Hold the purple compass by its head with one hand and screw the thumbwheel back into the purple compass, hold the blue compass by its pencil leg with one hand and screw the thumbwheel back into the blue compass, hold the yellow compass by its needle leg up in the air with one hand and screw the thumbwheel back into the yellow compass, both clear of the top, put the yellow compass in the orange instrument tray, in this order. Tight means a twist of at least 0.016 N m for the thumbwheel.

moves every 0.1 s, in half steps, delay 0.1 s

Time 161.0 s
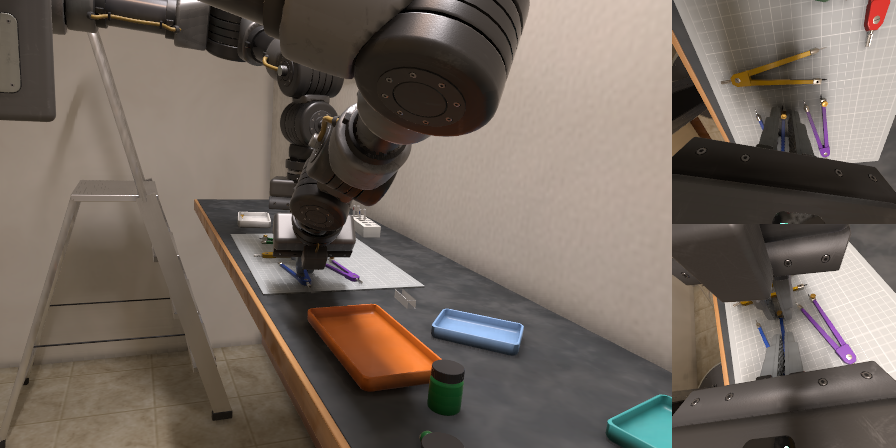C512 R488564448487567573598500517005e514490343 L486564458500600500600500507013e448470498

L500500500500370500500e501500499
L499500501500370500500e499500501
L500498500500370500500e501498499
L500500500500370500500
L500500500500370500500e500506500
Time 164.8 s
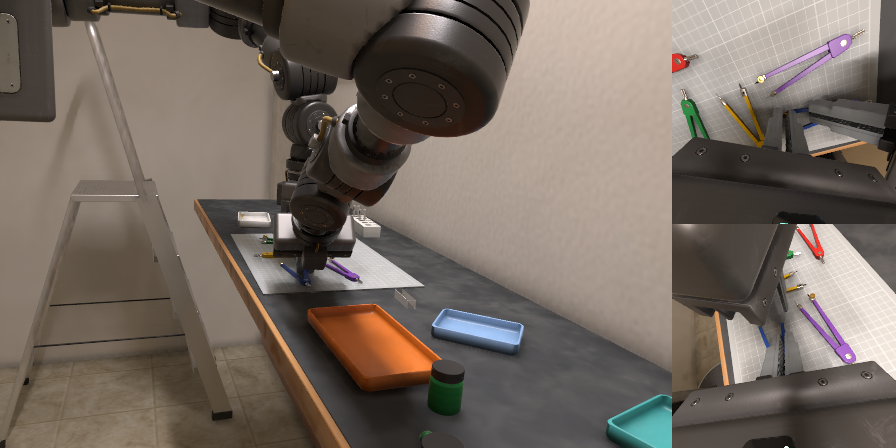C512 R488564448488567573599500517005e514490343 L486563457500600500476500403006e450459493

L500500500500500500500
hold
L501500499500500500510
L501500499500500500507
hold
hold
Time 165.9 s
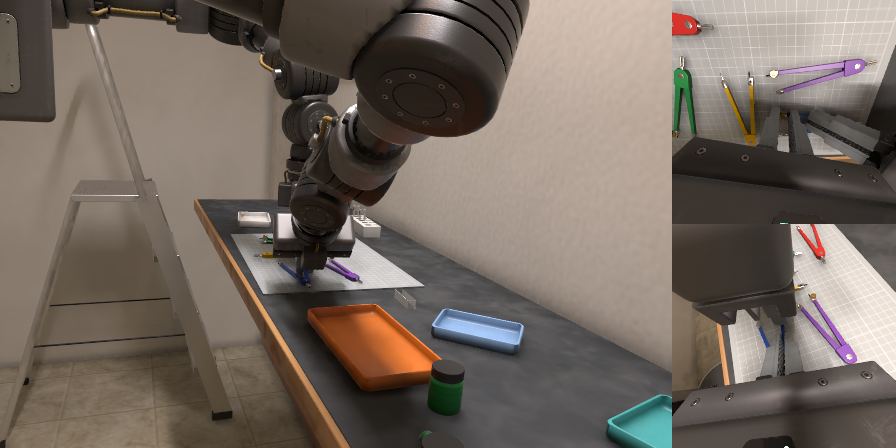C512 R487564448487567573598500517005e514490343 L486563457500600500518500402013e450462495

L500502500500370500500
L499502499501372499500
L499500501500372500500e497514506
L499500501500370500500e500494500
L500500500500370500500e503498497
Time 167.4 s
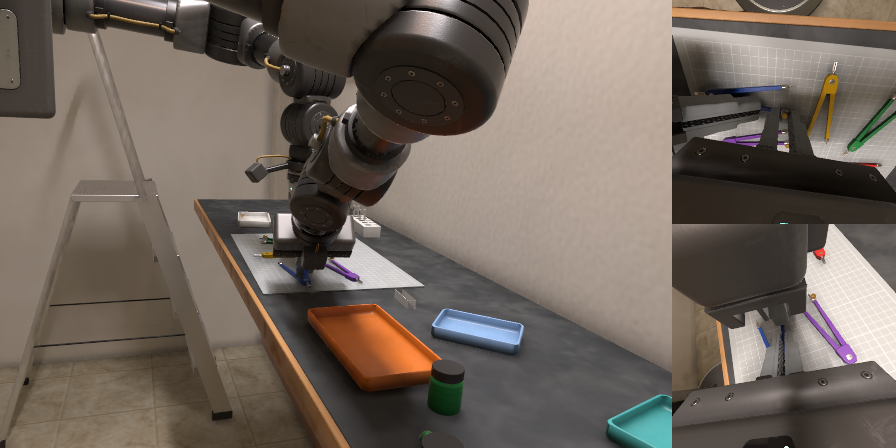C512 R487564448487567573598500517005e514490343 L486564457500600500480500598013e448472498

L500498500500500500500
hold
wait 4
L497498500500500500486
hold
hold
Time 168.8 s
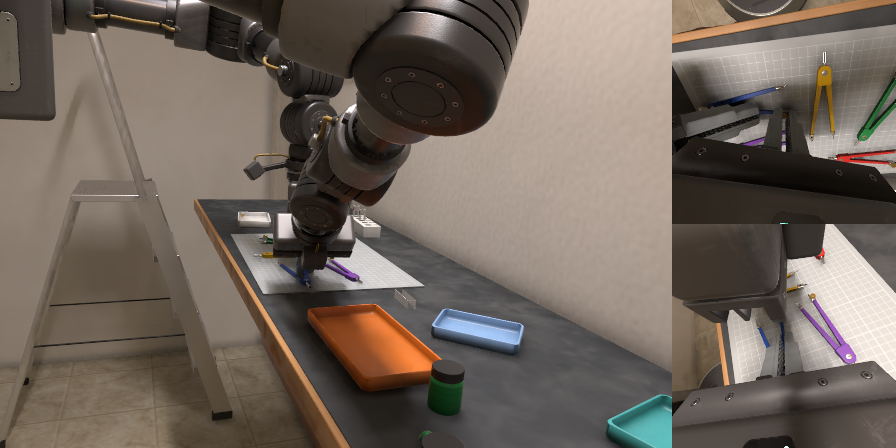C512 R488564448487567573599500517005e514490343 L486563457500600500512500599006e448470498

L500500500500630500500
L500500500500630500500
L500500500500630500500e505464480
L500500500500628500500
L500500500501630499500e502480489
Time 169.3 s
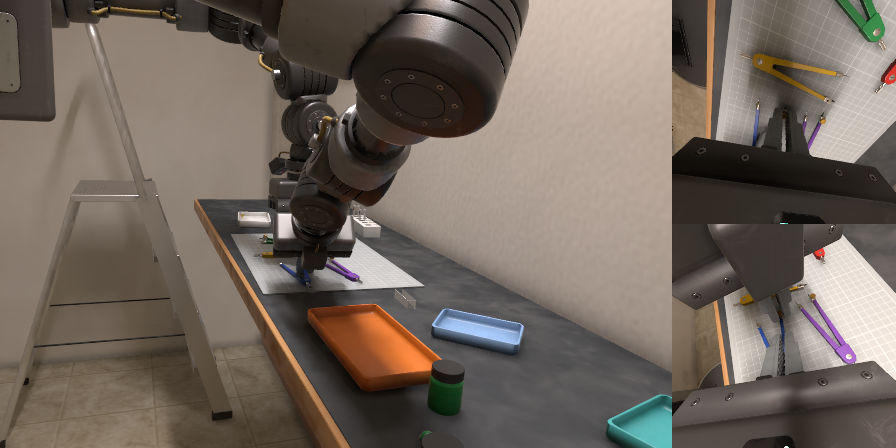C512 R488564448488567573599500517005e514490342 L486563457500600500594500533006e450461495

L500500500501630499500e500498500
L501500501500630500500e500500500
L501500501500628500500e500500500
L501500501500628500500e500502500
L500500500500630500500e500504500
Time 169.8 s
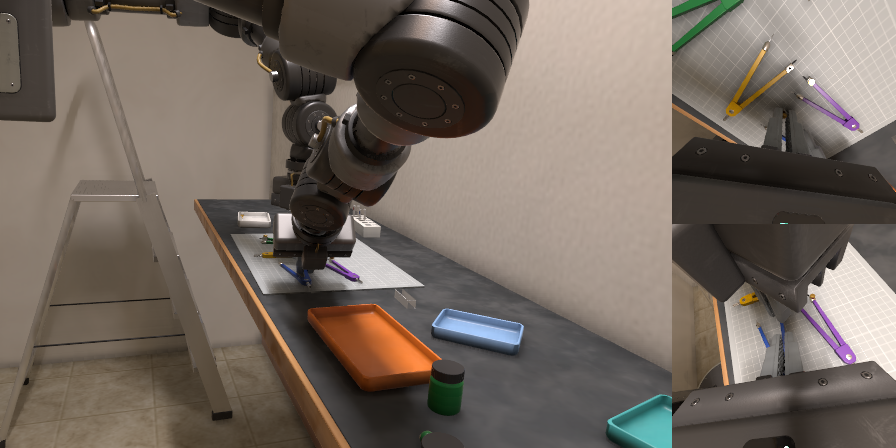C512 R488564448488567573599500517005e514490342 L486564457500600500571500429006e450459493

L500500500500630500500e500502500
L500500500500630500500e500500500
L500500500500602500500
L500500500499556499500
hold
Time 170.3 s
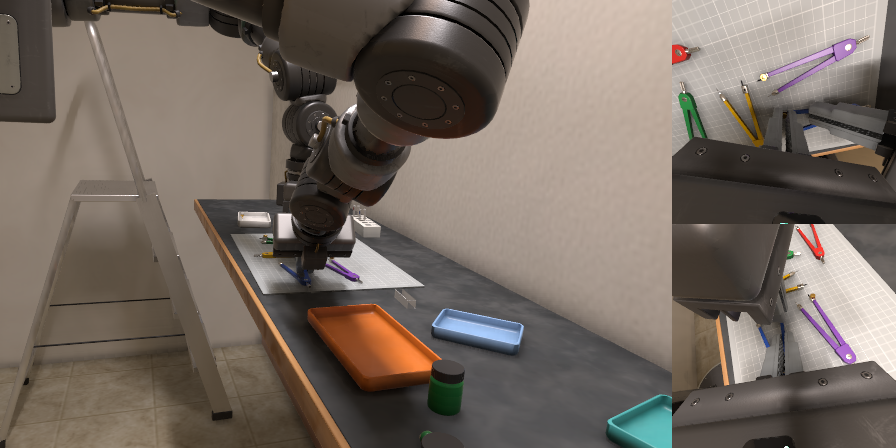C512 R488564448488567573599500517005e514491342 L486564457500600500479500402006e450459493

hold
hold
L500500500500500500510
L501500499500500500507
hold
L500500500
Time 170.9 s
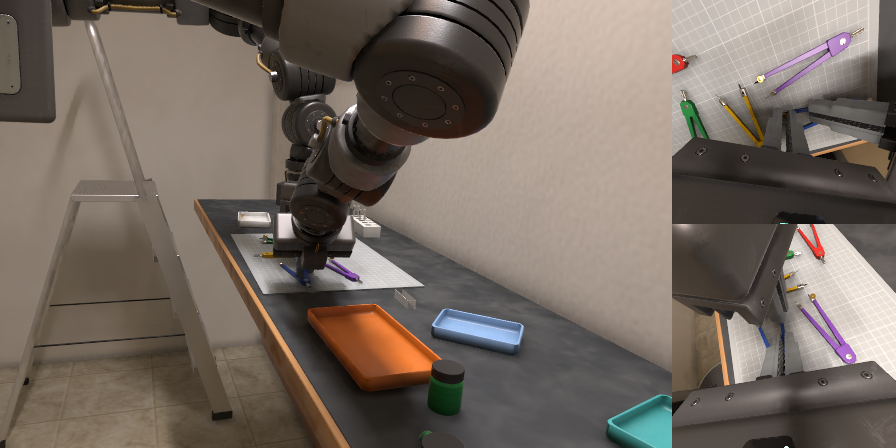C512 R487564448487567573599500517005e514491342 L486564457500600500476500403014e450458493

L499500501500472500500
L499500501500424500500
L500500500500388500500
L500502500500374500500
L500500500500372500500
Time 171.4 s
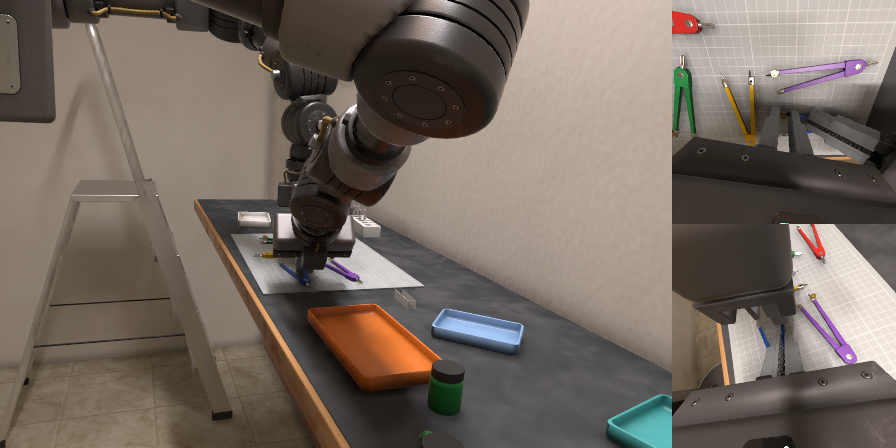C512 R487564448487567573598500517005e514490342 L486564457500600500519500402013e450462495

L499500501500370500500
L499500499500368500500e499530507
L499502501500370500500e501514501
L500500500500370500500e501504499
L500500500500370500500e501508499
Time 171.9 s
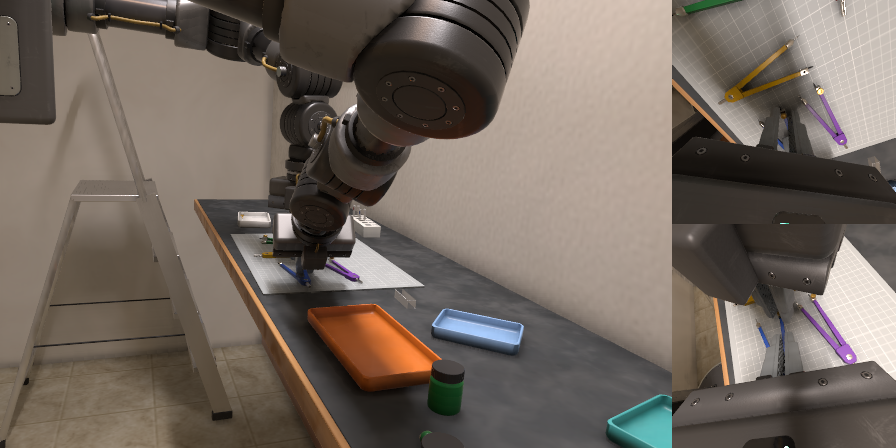C512 R487564448487567573598500517005e514491342 L486564457500600500597500474013e449470498

L499502499500370500500e500502497
L500502500500372500500e500498497
L500500500500372500500e501500499
L500500500500370500500e500502500
L500498500500370500500e497506503
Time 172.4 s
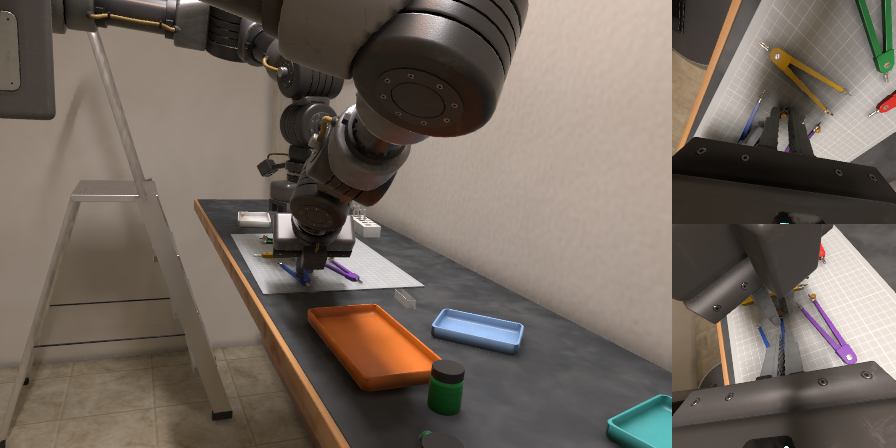C512 R487564448487567573598500517005e514491343 L486564457500600501565499576013e449470498

L500498500499372499500
L497500500499398499500
L499500501500444500500
hold
hold
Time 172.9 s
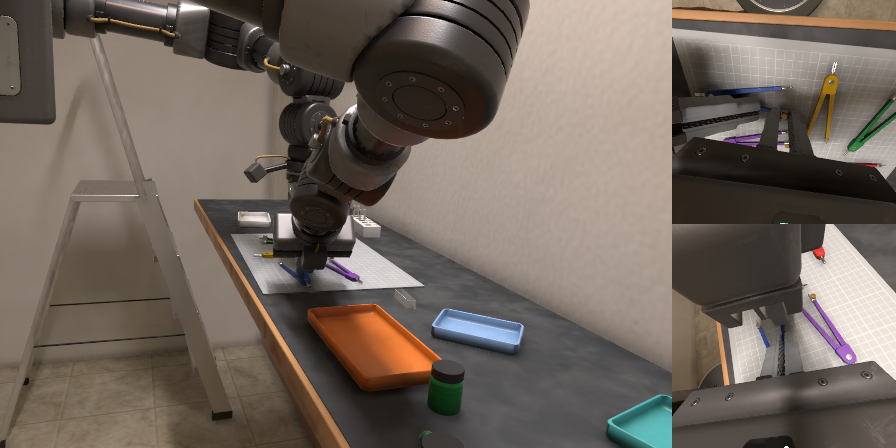C512 R488564448487567573598500517005e514491342 L486564458500600500481500598013e448474499

hold
hold
L500498500
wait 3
L500500500500500500486
hold
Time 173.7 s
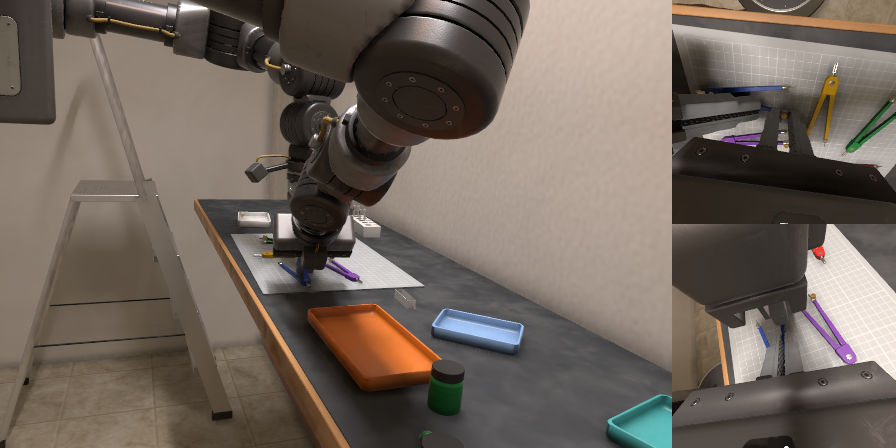C512 R488564448487567573598500517005e514491342 L486564457500600500480500598013e448474499

hold
hold
L500500500500526500500e503488497
L500500500500574500500
L500500500500612500500
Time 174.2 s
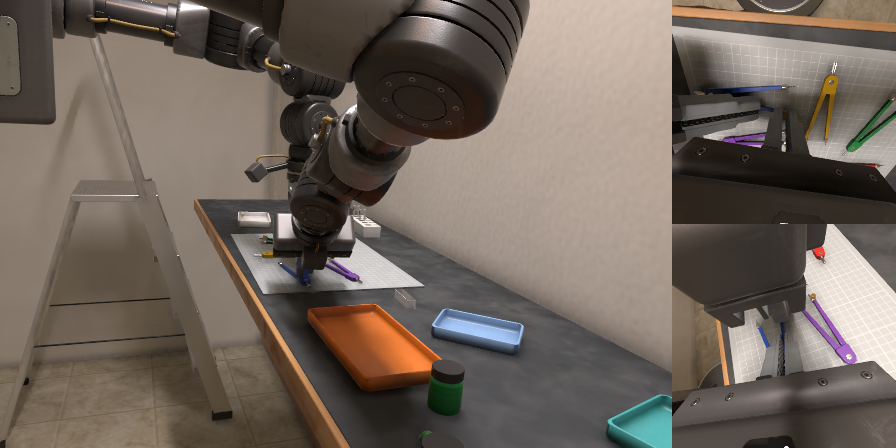C512 R488564448487567573599500517005e514491342 L486564457500600500486500599006e448473499

L500500500500626500500e507466490
L499500501500628500500
L499500501500628500500
L500500500500628500500e505460483
L501500501500630500500
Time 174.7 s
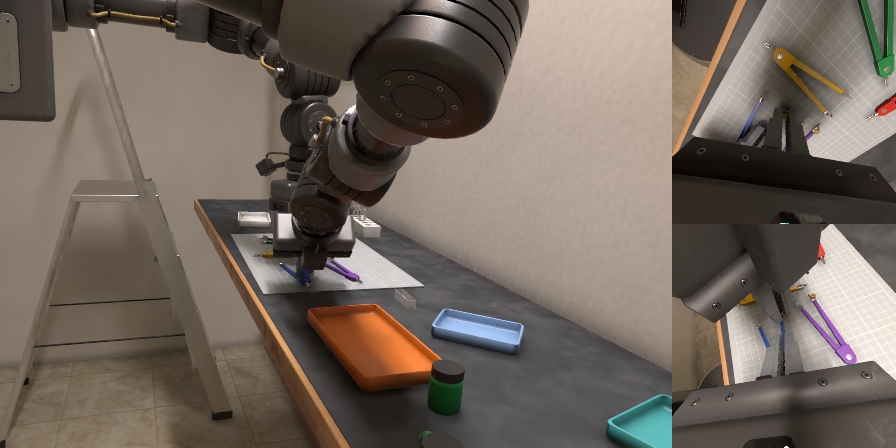C512 R488564448487567573599500517005e514491342 L486564457500600500578500562006e449465497

L501500501501630499500
L501500501501630499500e502482489
L501500501501628499500e501494496
L501500501500628500500e500506500
L499500501500630500500e500504497
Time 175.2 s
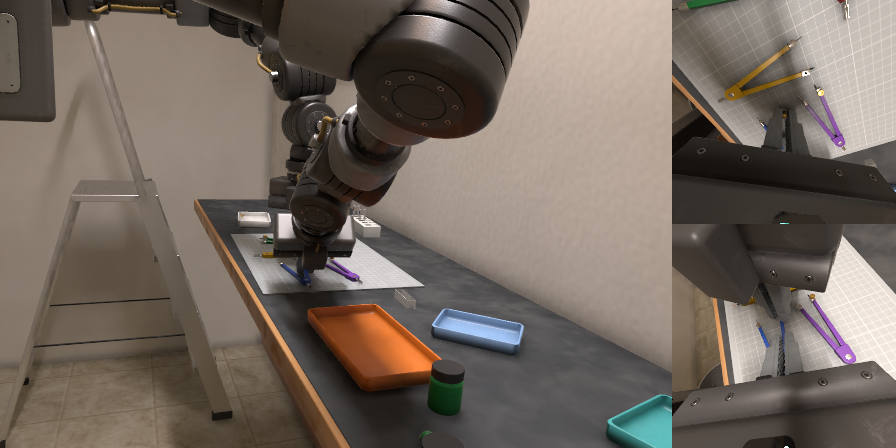C512 R488564448488567573599500517005e514490342 L486564457500600500590500457006e450459493

L500500500501630499500e500500500
L500500500501630499500e500502500
L500500500500628500500e500500503
L500500500500602500500e500504500
L500500500500556500500
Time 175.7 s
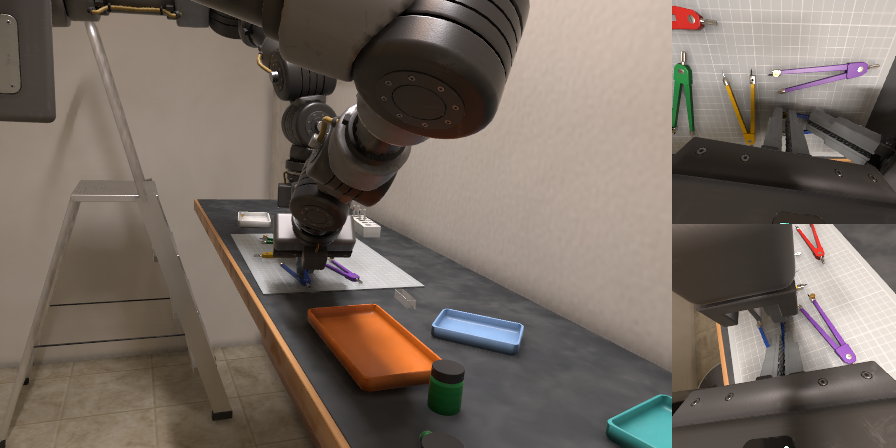C512 R488564448488567573599500517005e514491342 L486564457500600500500500400006e450459493

hold
hold
hold
L500500500500500500510
L500500500500500500507
hold
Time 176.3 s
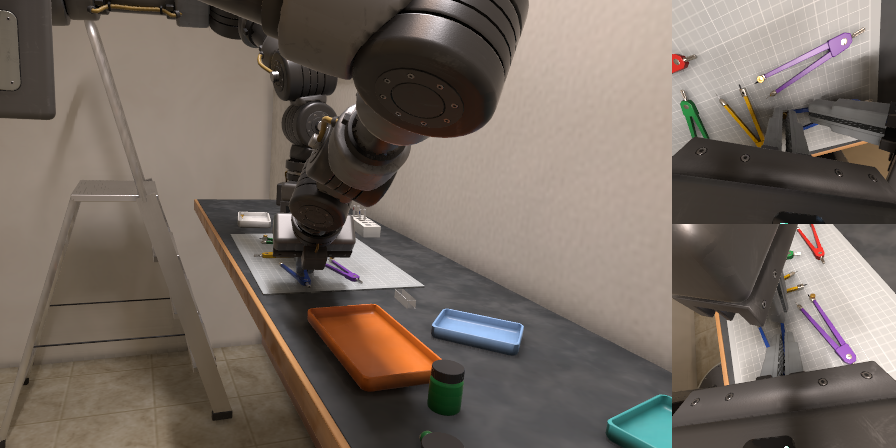C512 R488564448488567573599500517005e514490342 L486564458500600500476500403006e450459493

hold
L500500500500474500500
L500500500499426499500
L500500500499388499500
L499500501500374500500
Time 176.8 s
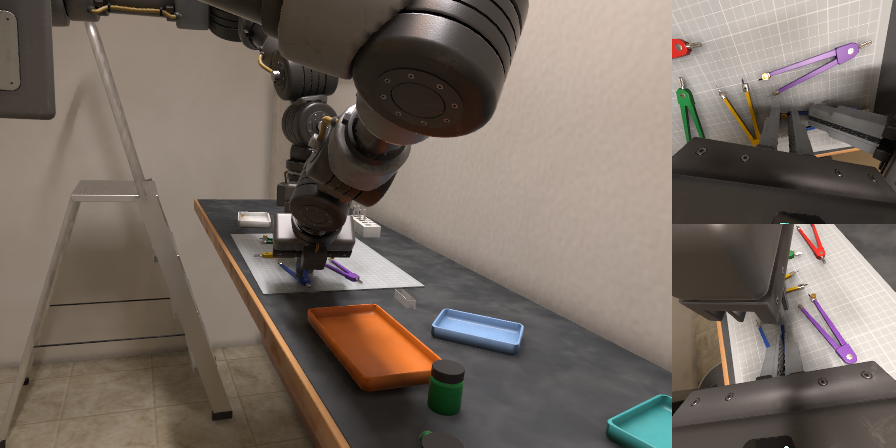C512 R487564448487567573598500517005e514490343 L486564457500600500497500400013e450461495

L500500500500370500500
L500500500500370500500
L500500500500370500500e496522507
L499500501500370500500e503510500
L500500500500372500500e503502497
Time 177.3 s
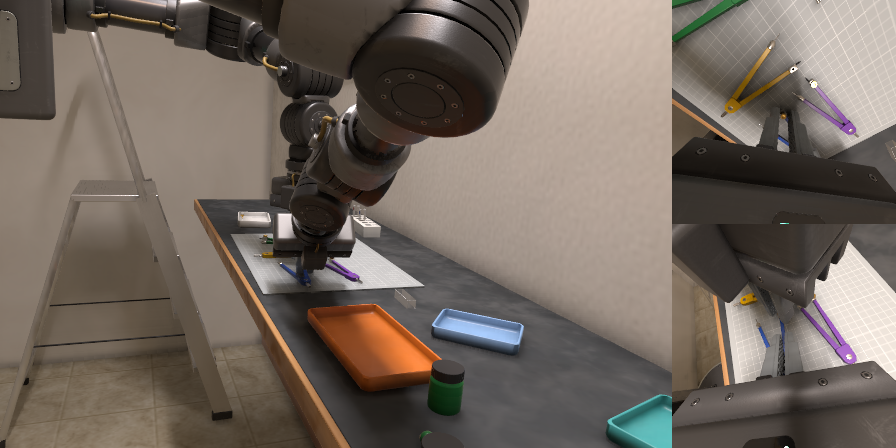C512 R488564448487567573598500517005e514490343 L486564458500600500589500454013e448470498

L500500500500370500500e503500497
L500502500500370500500e499498499
L499500499500372500500e500496497
L500500500500370500500e499498499
L500500500500370500500e501504499
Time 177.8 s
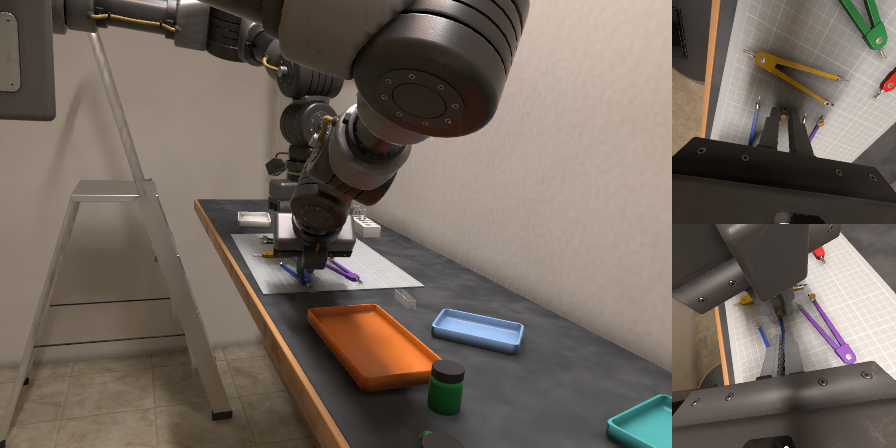C512 R488564448487567573598500517005e514490343 L486564458500600500581499559013e449470498

L500500500499372499500e499508504
L500500500499372499500e500506503
L499500501499396501500
L500500500499446501500
L500498500500484500500
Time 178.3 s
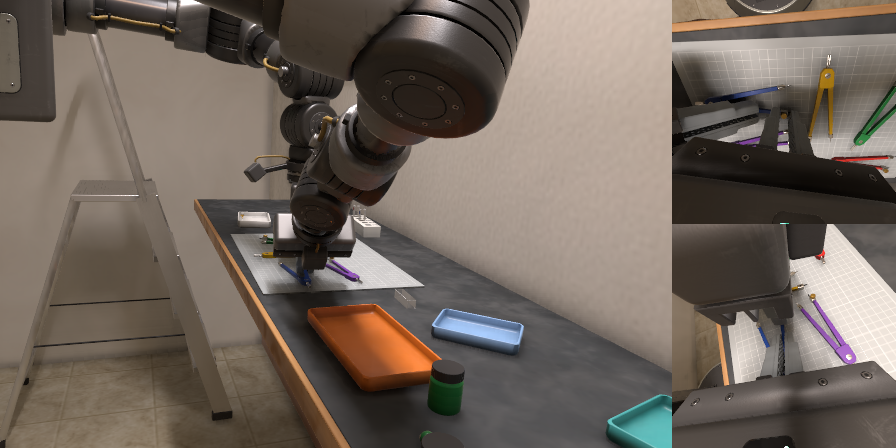C512 R488564448487567573598500517005e514490342 L486564458500600500487500599013e448471498

hold
hold
L499500499500500500486
hold
hold
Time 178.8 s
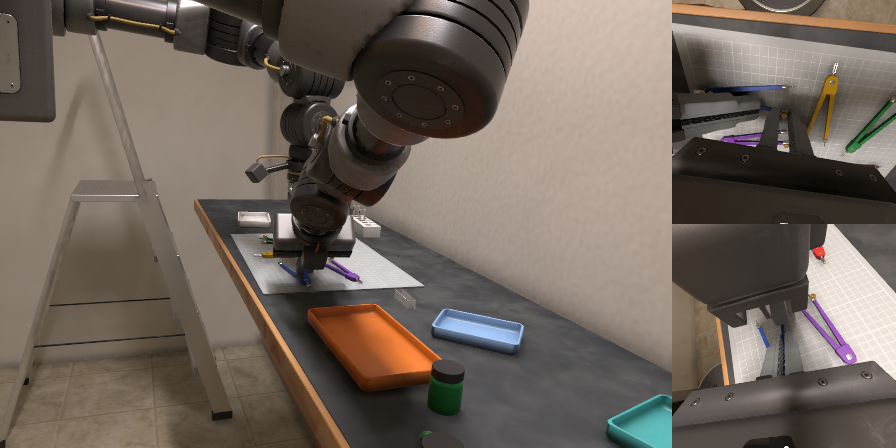C512 R488564448487567573598500517005e514490342 L486564457500600500480500598011e448472498

hold
L500500500500508500500
L500500500500550500500e501480496
L500500500500596500500
L500500500500622500500
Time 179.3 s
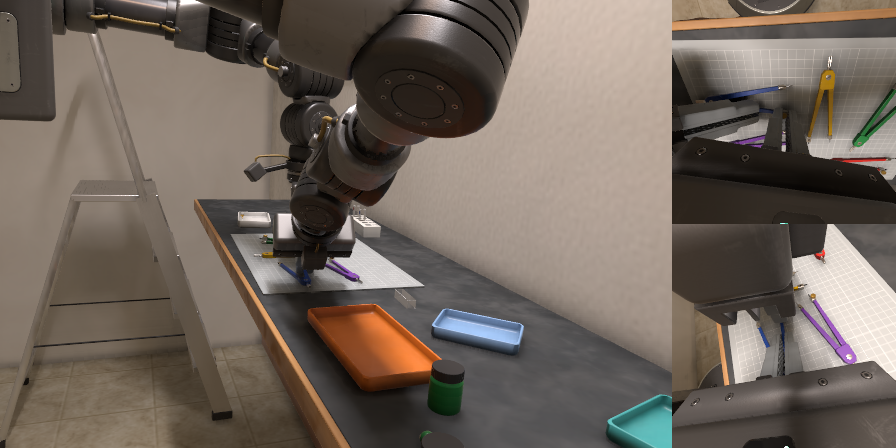C512 R487564448487567573598500517005e514490342 L486564457500600500501500600006e448471498

L500500500500628500500
L500500500500630500500e506462487
L500500500501630499500
L501500501501630499500
L501500501500630500500e502480489
